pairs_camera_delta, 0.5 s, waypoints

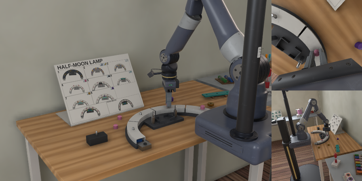R 153 59 1553, 1 95 32, -6 -32 95, 18. Base. Camera 612, -1 -95 -32

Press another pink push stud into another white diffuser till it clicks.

position x=+0 y=+6 z=+2 grip=-9 | base forward=+0 left=+0 turn_left=+0.0
